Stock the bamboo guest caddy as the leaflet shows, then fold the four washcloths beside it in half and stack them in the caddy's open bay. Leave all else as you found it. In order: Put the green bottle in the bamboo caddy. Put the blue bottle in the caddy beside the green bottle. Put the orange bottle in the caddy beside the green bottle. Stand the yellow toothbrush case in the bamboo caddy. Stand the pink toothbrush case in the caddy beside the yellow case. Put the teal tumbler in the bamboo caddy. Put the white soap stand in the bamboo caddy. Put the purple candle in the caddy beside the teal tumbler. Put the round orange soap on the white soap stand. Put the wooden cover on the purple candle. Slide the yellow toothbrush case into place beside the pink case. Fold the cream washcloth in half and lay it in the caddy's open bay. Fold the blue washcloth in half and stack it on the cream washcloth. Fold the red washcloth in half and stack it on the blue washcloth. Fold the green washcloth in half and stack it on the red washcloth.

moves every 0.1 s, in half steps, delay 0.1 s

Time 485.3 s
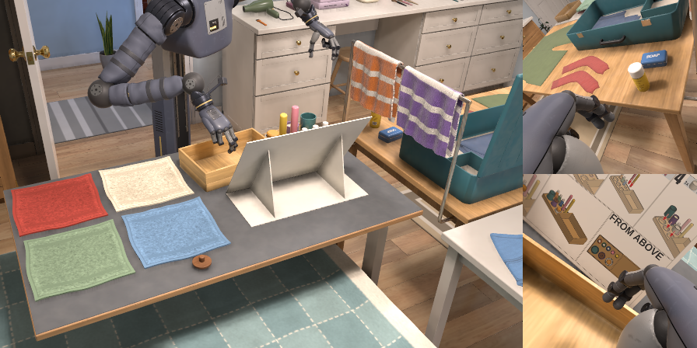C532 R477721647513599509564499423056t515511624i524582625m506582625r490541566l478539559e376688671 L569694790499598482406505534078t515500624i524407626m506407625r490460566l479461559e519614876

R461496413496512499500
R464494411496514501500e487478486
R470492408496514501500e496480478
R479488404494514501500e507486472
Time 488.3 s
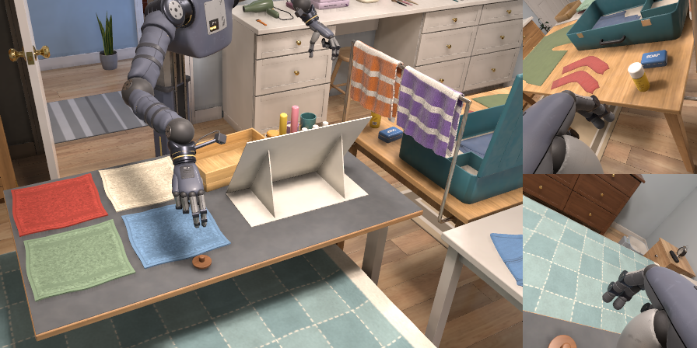C532 R468710536510598486519484403056t515511624i524582625m506582625r490541566l478539559e414671634 L569694790499598482406505534078t515500624i524407626m506407625r490460566l479461559e519614876

hold
R500506500 L500506500
R500520500e498518500 L500518500e502518500
R500534500e498534500 L500534500e500534500
R500546500e500544500 L500546500e502546500
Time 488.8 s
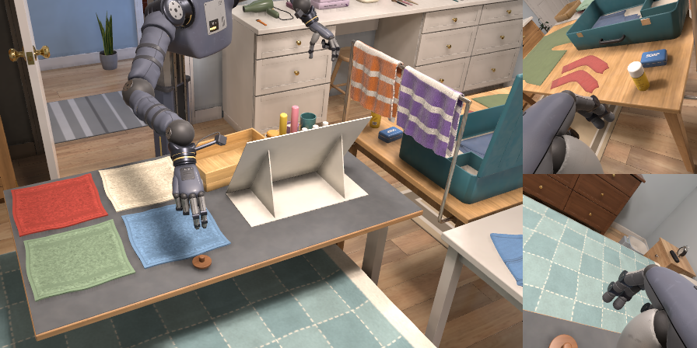C532 R468713536510598486519484403056t515511624i524582625m506582625r490541566l478539559e414672634 L569696790499598482406505534078t515500624i524407626m506407625r490460566l479461559e519616876

R500550500e500544502 L500550500e504548499
R500546500e500542500 L500544500e502544500
R500538500e500540500 L500540500e500540500
R500538500e500540500 L498540500e500540500
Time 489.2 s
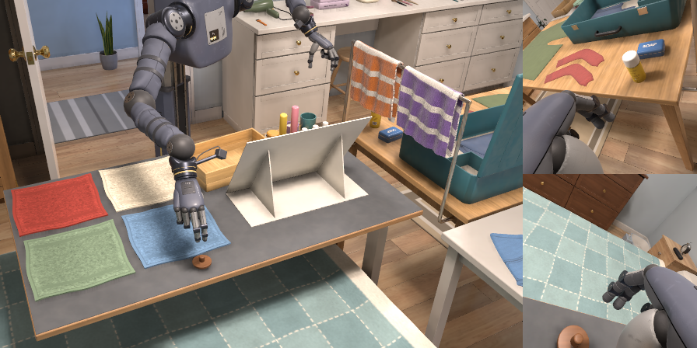C532 R468723536510598486519484403056t515511624i524582625m506582625r490541566l478539559e415682634 L569706790499598482406505533078t515500624i524407626m506407625r490460566l479461559e520626876

R500540500e500540500 L500538500e500540500
R500536500e498540500 L500536500e500538500
R500526500e498536498 L500526500e496530499
hold
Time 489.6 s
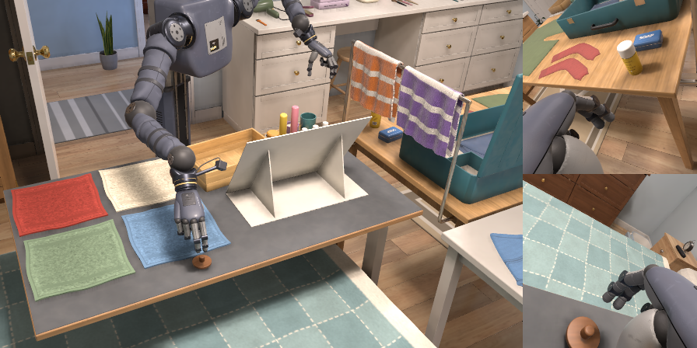C532 R468732536510598486519484403056t515511624i524582625m506582625r490541566l478539559e415691634 L569715790499598482406505534078t515500624i524407626m506407625r490460566l479461559e520635876

hold
L500500502
hold
hold
